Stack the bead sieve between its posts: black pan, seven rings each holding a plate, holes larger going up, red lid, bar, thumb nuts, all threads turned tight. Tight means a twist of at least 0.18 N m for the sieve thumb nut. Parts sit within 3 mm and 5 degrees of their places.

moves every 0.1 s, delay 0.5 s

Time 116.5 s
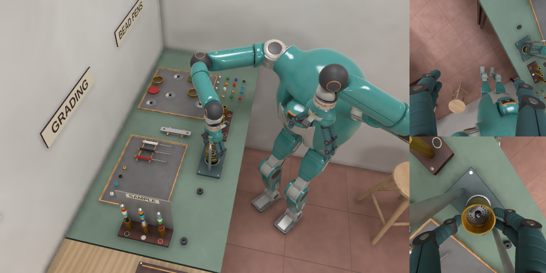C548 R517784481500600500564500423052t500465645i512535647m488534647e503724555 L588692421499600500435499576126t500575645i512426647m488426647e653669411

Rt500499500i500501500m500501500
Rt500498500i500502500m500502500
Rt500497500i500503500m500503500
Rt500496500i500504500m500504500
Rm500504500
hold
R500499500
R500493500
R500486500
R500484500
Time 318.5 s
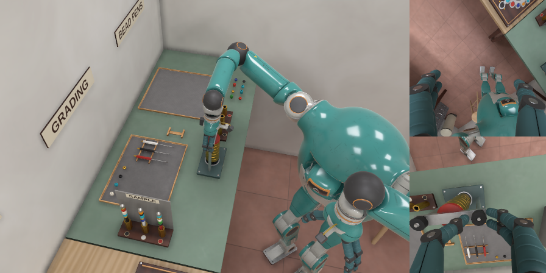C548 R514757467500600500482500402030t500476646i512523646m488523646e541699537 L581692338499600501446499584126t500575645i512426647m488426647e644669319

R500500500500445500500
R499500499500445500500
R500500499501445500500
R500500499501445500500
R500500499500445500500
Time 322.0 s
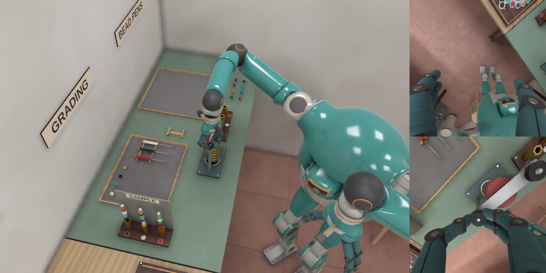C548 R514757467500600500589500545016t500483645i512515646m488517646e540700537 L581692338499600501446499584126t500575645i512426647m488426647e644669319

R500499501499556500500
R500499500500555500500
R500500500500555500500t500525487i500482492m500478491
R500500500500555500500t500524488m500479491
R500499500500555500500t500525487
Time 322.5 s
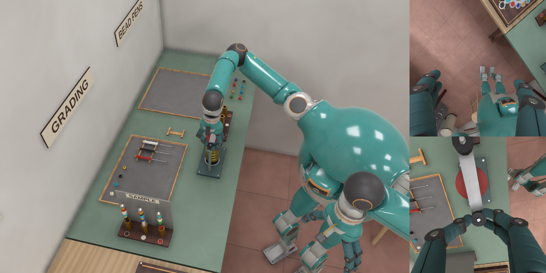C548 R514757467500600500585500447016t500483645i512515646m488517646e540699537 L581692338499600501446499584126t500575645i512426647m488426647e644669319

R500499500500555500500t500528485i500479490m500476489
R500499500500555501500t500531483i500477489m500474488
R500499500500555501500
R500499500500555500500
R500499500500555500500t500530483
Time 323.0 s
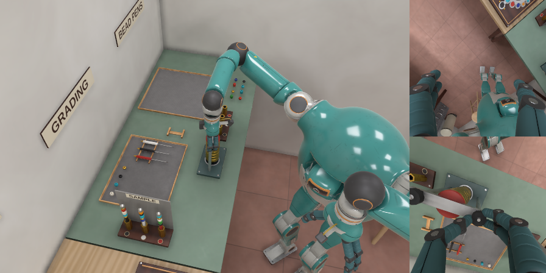C548 R514757467500600500498500400016t500483645i512515646m488517646e540699537 L581692338499600501446499584126t500575645i512426647m488426647e644669319

R500499500500555500500e500497499
R500499500500555500500
R499499500500555500500
R499499500499555500500
R499499500499556500500
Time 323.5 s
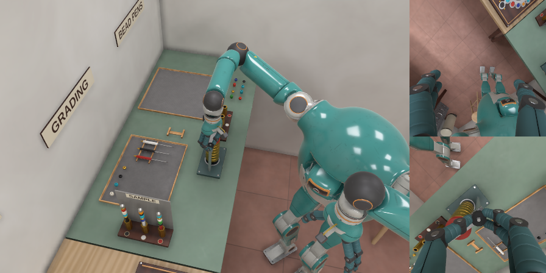C548 R514757467500600500413500450015t500483645i512515646m488517646e540699537 L581692338499600501446499584126t500575645i512426647m488426647e644669319

R499499500500555500500
R499499500500555500500
R499499500500555500500
R499499501500555500500t500528485i500479490m500476489
R500499501500543500500t500529484
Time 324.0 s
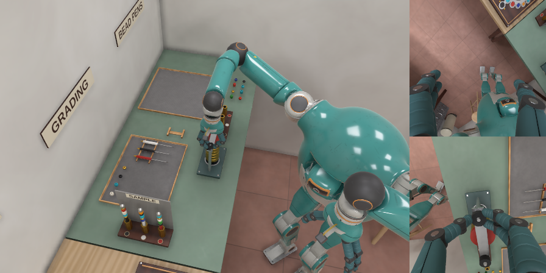C548 R514757466500600500412500548015t500483645i512515646m488516646e540698537 L581692337499600501446499584126t500575645i512426647m488426647e644669319

R500499500500521500500t500526486i500481491m500478490
Rt500529484i500478490m500475489
Rt500528485i500479490m500476489
Rt500523489i500483493m500480492
Rt500512496i500491497m500490497
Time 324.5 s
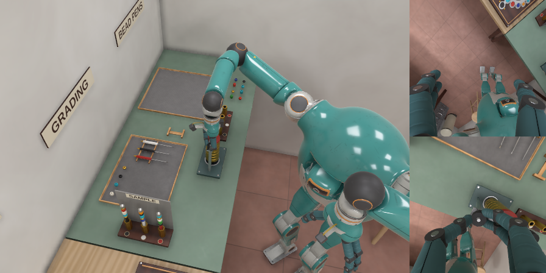C548 R514757466500600500486500599015t500483645i512515646m488516646e540699537 L581692338499600501446499584126t500575645i512426647m488426647e644669319

Rt500501500i500499500m500499500
Rt500499500i500501500m500501500
Rt500498499i500502499m500502499
Rt500497499i500503499m500503499
Ri500503500
Rt500498500i500503500m500503500
hold
R500500501500488500500t500499500i500503500
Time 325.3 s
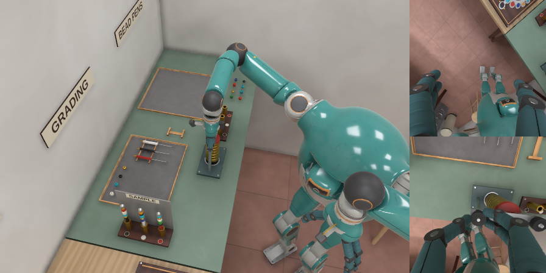C548 R514757466500600500504500600020t500481645i512517646m488519647e540699537 L581692338499600501446499584126t500575645i512426647m488426647e644669319

R500500501500466500500t500498501i500502501
R501500500500451500500
R501500500500446500500
R501501500500445500500i500501500
R501500501500445500500e501497499
R500500501500445500500
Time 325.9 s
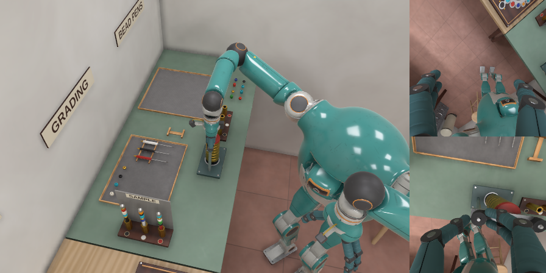C548 R514757466500600500498500600027t500478645i512521646m488522646e540699537 L581692338499600501446499584126t500575645i512426647m488426647e644669319

R500500501500445500500
R500500501500445500500
R500500500500445500500
R500500500500445500500
R500500501501445500500
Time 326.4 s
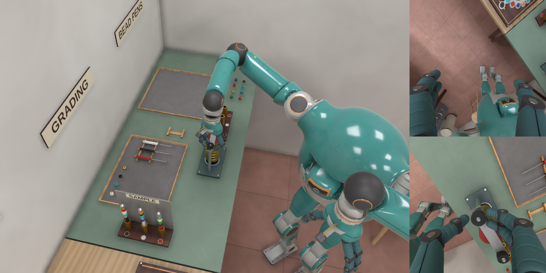C548 R514757466500600500416500554030t500476646i512523647m488523646e540698537 L581692338499600501446499584126t500575645i512426647m488426647e644669319

R499500501501445500500
R499500500500445500500
R499500500500445500500
R499500501500445500500
R499500500501445500500e500497499
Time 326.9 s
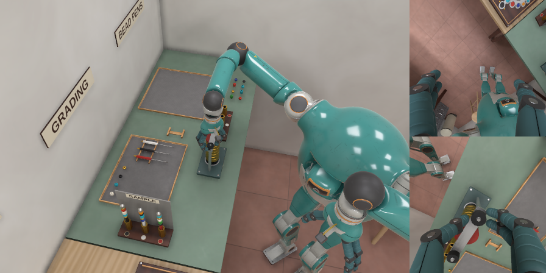C548 R514757467500600500410500456030t500476646i512523647m488523646e541698537 L581692338499600501446499584126t500575645i512426647m488426647e644669319

R500500500501445500500
R500499499500445500500
R499500500500445499500
R499500500500445500500
R500500499500445500500
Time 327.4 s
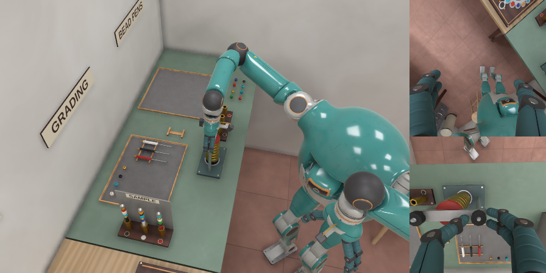C548 R514757467500600500502500400030t500476646i512523647m488523646e541698537 L581692338499600501446499584126t500575645i512426647m488426647e644669319

R500500499501445500500
R500500499501446500500
R500500499500445500500
R500500499500445500500
R500500500500445500500
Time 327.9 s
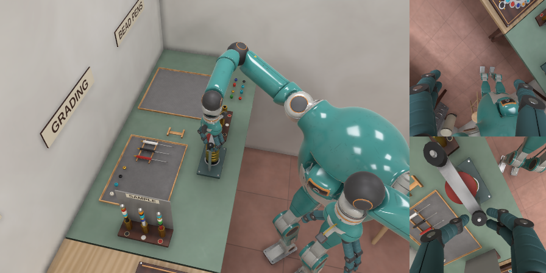C548 R514757467500600500587500451030t500476646i512523647m488523646e540698537 L581692338499600501446499584126t500575645i512426647m488426647e644669319

R500500500500445500500
R500500500500458500500
R501500500500480500500
hold
R500500500
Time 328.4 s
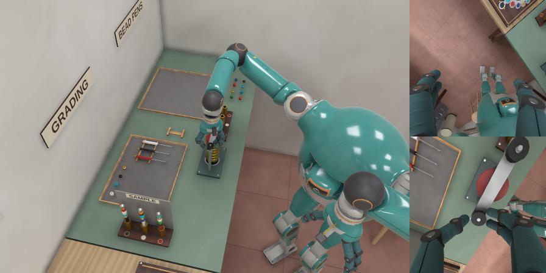C548 R514757466500600500587500549030t500476646i512523647m488523646e540699537 L581692338499600501446499584126t500575645i512426647m488426647e644669319

R500500500500500500500
hold
Rt500505500i500495500m500496501
hold
Rt500505500i500495500m500495500
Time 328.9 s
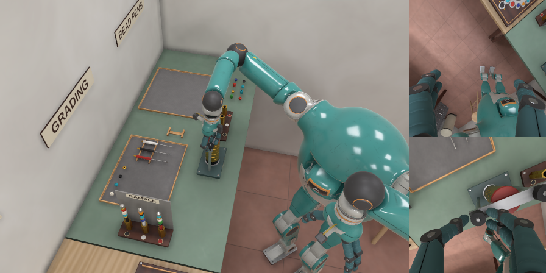C548 R514757466500600500554500584030t500476646i512523647m488523646e540700537 L581692338499600501446499584126t500575645i512426647m488426647e644669319

Rt500500499i500495500m500494500
R500500500t500499500i500495500
Rt500508497i500496498m500495498
Rt500522491i500487494m500486494
Rt500533483i500479490m500478489
R500500500500512500500t500534481i500476489m500475488
R500499501500534500500
R500499501500549500500t500531482m500473487
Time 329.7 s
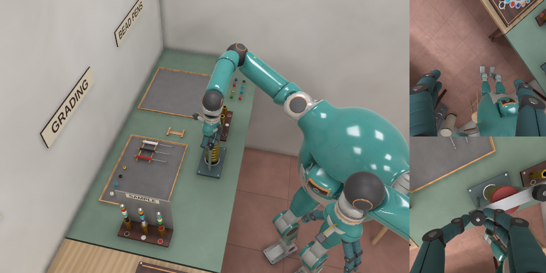C548 R514757467500600500554500584021t500478646i512517647m488517647e540700537 L581692338499600501446499584126t500575645i512426647m488426647e644669319

R500499500500554500500t500527486i500481492m500477490
R500499500500555500500t500523490i500485494m500481492
R500499500500555501500
R500499501500555501500e502495500
R500500501499555500500
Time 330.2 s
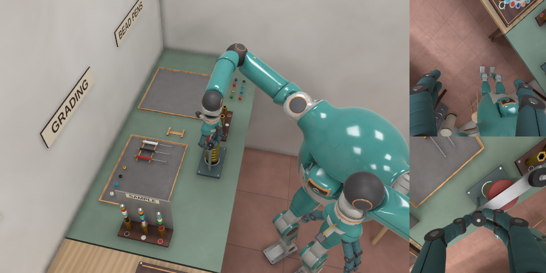C548 R514757467500600500584500554016t500483645i512515646m488517646e540700537 L581692338499600501446499584126t500575645i512426647m488426647e644669319

R500500500499555500500
R500500500500555500500
R500500500500555500500
R500500500500555500500t500526487i500481492m500478490
R500500500500555500500t500529485i500479491m500475489
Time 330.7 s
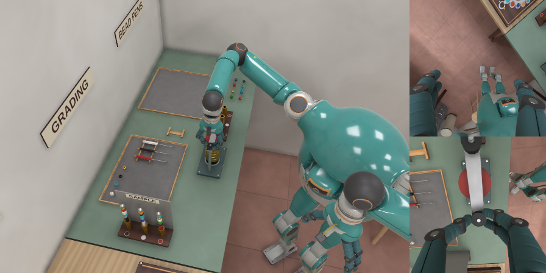C548 R514757467500600500594500465017t500482645i512516646m488518647e540699537 L581692338499600501446499584126t500575645i512426647m488426647e644669319

R500500500500555500500t500532482i500477489m500473487
R500500500500555500500
R500500500500555501500t500531482
R500500500500555501500
R499499500500555500500
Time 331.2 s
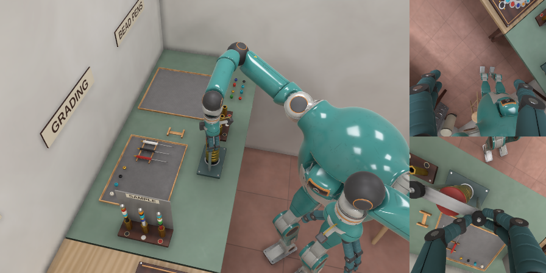C548 R514757467500600500519500402017t500483645i512516646m488517646e541699537 L581692338499600501446499584126t500575645i512426647m488426647e644669319

R499499500500555500500
R499500500500555500500
R499500500500555500500
R499499500500556500500
R499499500500555500500e501496500
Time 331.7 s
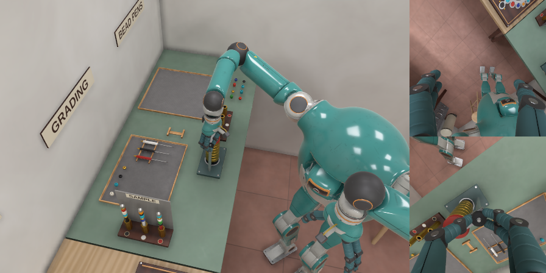C548 R515757467500600500426500433016t500483645i512516646m488517646e541699537 L581692337499600501446499584126t500575645i512426647m488426647e644669319

R499500501500555500500
R499500501500555500500
R499499501500555500500
R499499501500555500500
R500500501500555500500
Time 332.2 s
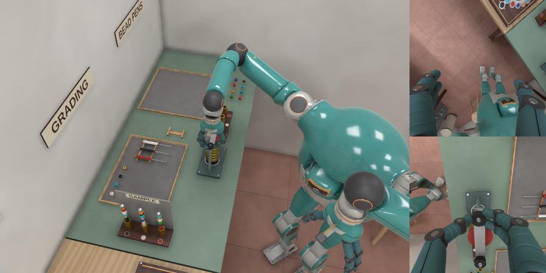C548 R514758466500600500404500530016t500483645i512516646m488517646e540699537 L581692338499600501446499584126t500575645i512426647m488426647e644669319

R500500501500543500500
R500499501500521500500
hold
hold
Rt500524488i500482492m500479490
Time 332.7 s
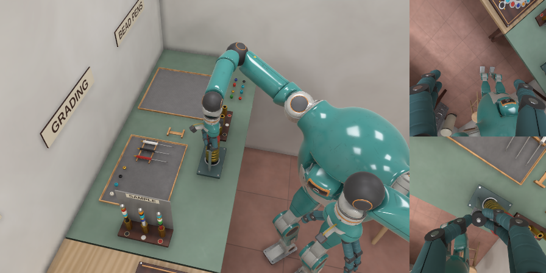C548 R514758466500600500476500597016t500483645i512516646m488517646e540698537 L581692337499600501446499584126t500575645i512426647m488426647e644669319

Rt500509497i500494498m500492498
Rt500499500i500501500m500501500
Rt500498500i500502500m500502500
Rt500498500i500503500m500503500
Rt500498500i500504500m500504500
Rt500498499m500503500
Ri500502500
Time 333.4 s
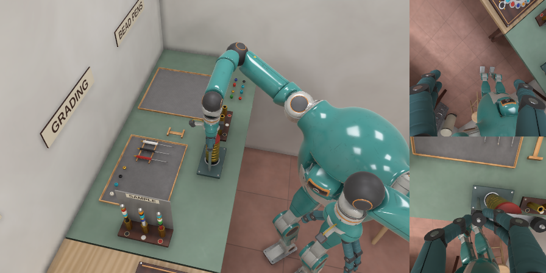C548 R514757466500600500504500600018t500482645i512516646m488518647e540698537 L581692338499600501446499584126t500575645i512426647m488426647e644669319

Rt500499500i500501500m500501500
Ri500502501
R500500500500496500500t500499501
R501500500500477500500i500502500
R501500500500457500500t500499500
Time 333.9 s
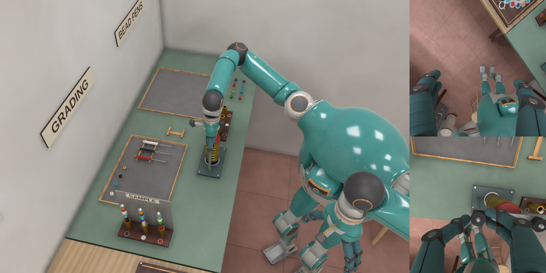C548 R514757466500600500504500600027t500478645i512521646m488522647e540698537 L581692338499600501446499584126t500575645i512426647m488426647e644669319

R501500500500448500500
R500500500500446500500
R500500500500445500500
R501500501501445500500
R501500501501445500500
R500500501500445500500
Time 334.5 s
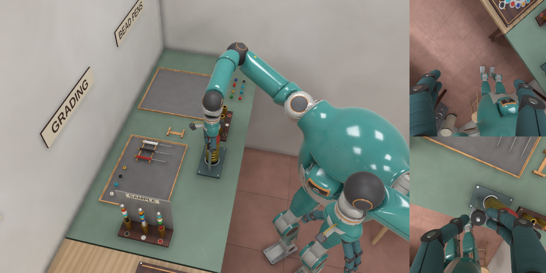C548 R514757466500600500471500596029t500476645i512523647m488523647e540698537 L581692338499600501446499584126t500575645i512426647m488426647e644669319

R500500501500446500500
R500500501500445500500
R499500500500445500500
R499500500500445500500e501497500
R499500501501445500500
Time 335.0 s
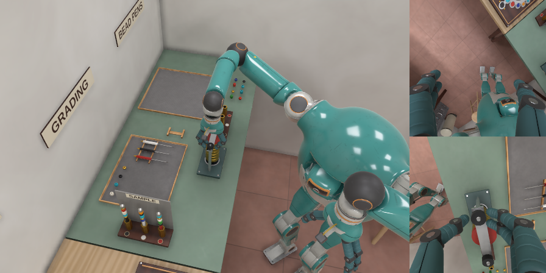C548 R514757467500600500403500525030t500476645i512523646m488523647e540699537 L581692338499600501446499584126t500575645i512426647m488426647e644669319

R500500501501445500500
R500501500501445499500
R499500500500445499500
R499500500500445500500
R499500500500445500500
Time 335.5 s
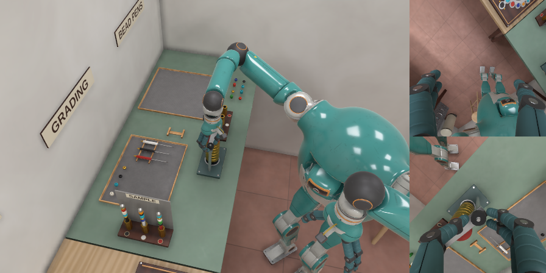C548 R514758467500600500428500430030t500476645i512523646m488523647e541698537 L581692338499600501446499584126t500575645i512426647m488426647e644669319

R499499499500446500500
R500500499500445500500
R500500500501445500500
R500500500501445500500
R500500499500445500500
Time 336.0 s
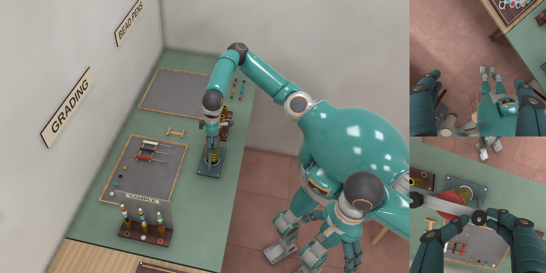C548 R514758467500600500533500406030t500476645i512523646m488523647e540699537 L581692338499600501446499584126t500575645i512426647m488426647e644669319

R500500499500445500500e500498499
R500500499500445500500
R500500499500445500500
R500500500501445500500
R500500500501449500500
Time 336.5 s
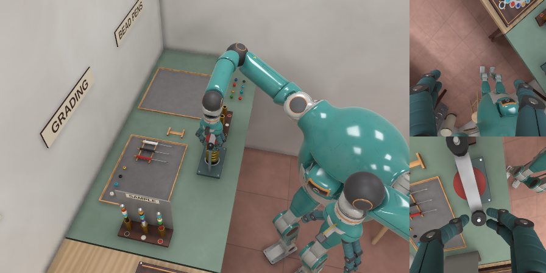C548 R514757467500600500595500470030t500476645i512523646m488523647e540700537 L581692338499600501446499584126t500575645i512426647m488426647e644669319

R500500500500469500500
R500500500500489500500
hold
hold
Rt500504500i500496500m500495500
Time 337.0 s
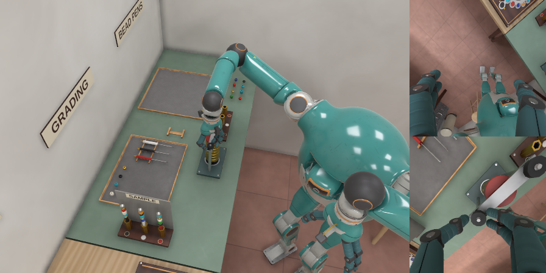C548 R514757466500600500575500566030t500476645i512523646m488523647e540700537 L581692338499600501446499584126t500575645i512426647m488426647e644669319

hold
Rt500504500i500496500m500494500
Rt500504500i500496500m500494500
Rt500499500i500496500m500498500
Rt500499500i500496500m500500499
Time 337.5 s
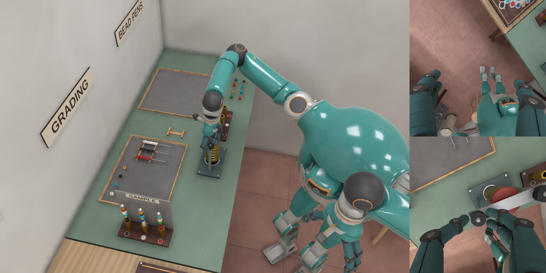C548 R514757466500600500554500584030t500476645i512523646m488523647e540700537 L581692338499600501446499584126t500575645i512426647m488426647e644669319

Rt500507498i500496499m500493498
Rt500520492i500487495m500484494
R500500499500503500500t500526488i500482492m500479491
R500500500500522500500t500524489
R500500500499543500500i500482493m500480492
R500499501499552500500i500483493
R500499501500553500500
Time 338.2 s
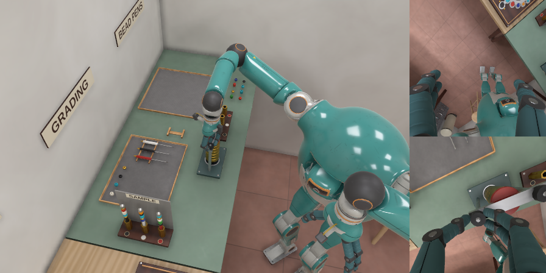C548 R514757467500600500554500584021t500479645i512517647m488517647e540700537 L581692338499600501446499584126t500575645i512426647m488426647e644669319

R500500501500554500500
R500500500500554500500
R500499501500553500500
R500500501500553501500e502495500
R500500500500553501500
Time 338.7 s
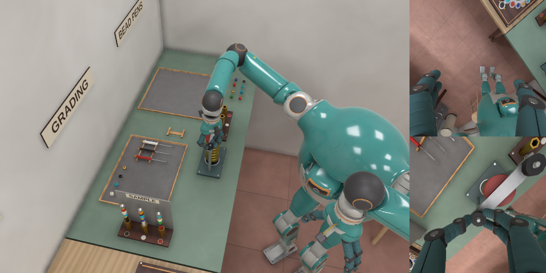C548 R514758467500600500593500537016t500482645i512516646m488516646e540700537 L581692338499600501446499584126t500575645i512426647m488426647e644669319

R500499500500554500500t500524489i500482493m500478491
R500500501500554500500t500527486i500479491m500476489
R500500500500554500500t500530483i500477489m500473487
R500499500500554500500t500531483i500476489m500472487
R500500500500554501500
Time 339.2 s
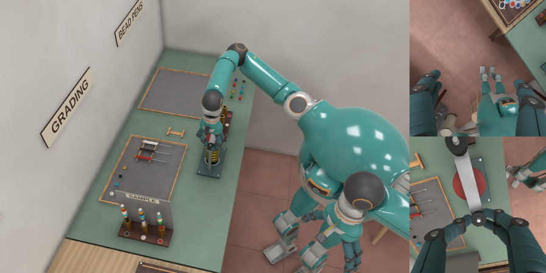C548 R514758467500600500582500442017t500482645i512516646m488516647e540698537 L581692338499600501446499584126t500575645i512426647m488426647e644669319

R500500500500554501500
R500499500500554500500
R500500500500554500500
R500500500500554500500
R500500500500554500500
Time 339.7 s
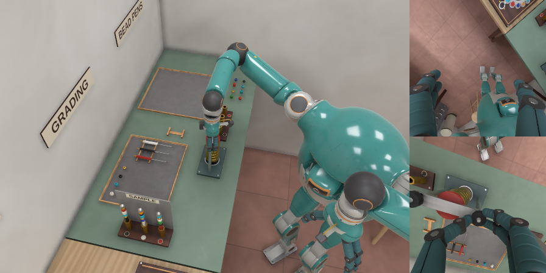C548 R514758467500600500495500400016t500483645i512516646m488516646e540699537 L581692338499600501446499584126t500575645i512426647m488426647e644669319

R500500500500551500500
R500499501500532500500
R500499501500512500500
hold
hold
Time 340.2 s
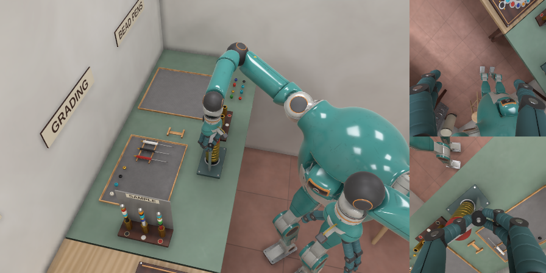C548 R514758467500600500414500450016t500483645i512516646m488516647e540699537 L581692338499600501446499584126t500575645i512426647m488426647e644669319

R499500501500501500500t500524488i500482492m500478490
Rt500508497i500494498m500492497
Rt500499500i500501500m500501500
Rt500498500i500502500m500502500
R500500501t500498500i500503500m500503500
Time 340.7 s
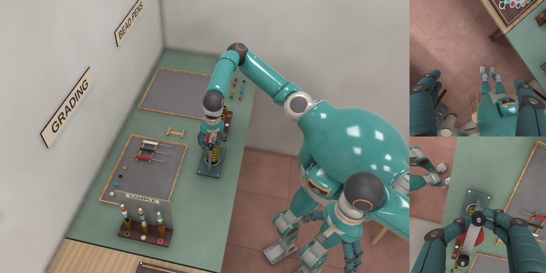C548 R514758466500600500401500485017t500482645i512516646m488516647e540699537 L581692337499600501446499584126t500575645i512426647m488426647e644669319

Rt500497500i500504500m500504500
Rt500491500i500510500m500510500
Rt500492500
Rt500495500i500506500
Rt500499500
R500498500
R501488500
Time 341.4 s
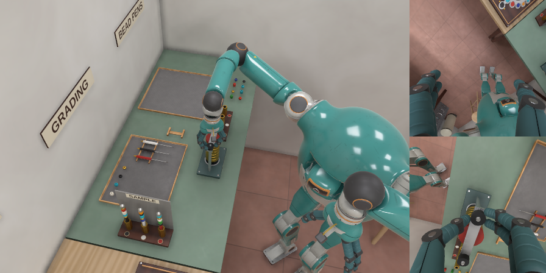C548 R514758467500600500401500486026t500477645i512520646m488521647e540699537 L581692338499600501446499584126t500575645i512426647m488426647e644669319

R502477500
R505466499
R510460498
R517461496
R522466495e499492496
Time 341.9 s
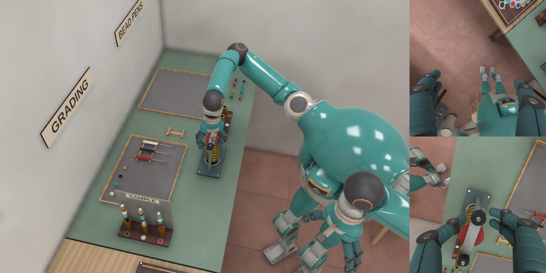C548 R514757467500600500401500486040t500471645i512528646m488528647e540699537 L581692338499600501446499584126t500575645i512426647m488426647e644669319

R522473495e498494496
R521479496
R516487497
R510491497
R505496498
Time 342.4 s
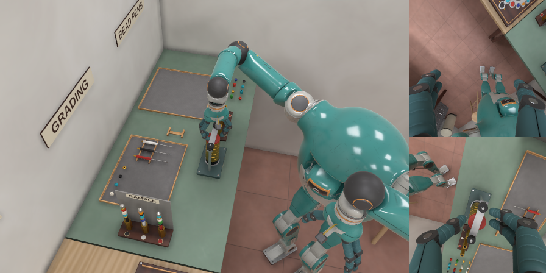C548 R519740466500600500401500487040t500471645i512528646m488528647e540696536 L581692338499600501446499584126t500575645i512426647m488426647e644669319

R502498499
R501499500
hold
hold
hold
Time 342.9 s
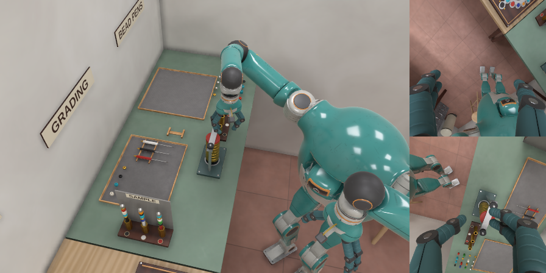C548 R528729464500600500401500487040t500471645i512528646m488528647e539694534 L581692338499600501446499584126t500575645i512426647m488426647e644669319

hold
hold
hold
hold
hold
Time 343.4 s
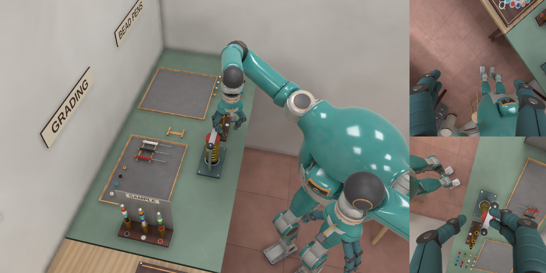C548 R529729463500600500401500486040t500471645i512528646m488528647e539694534 L581692338499600501446499584126t500575645i512426647m488426647e644669319

hold
hold
hold
hold
hold
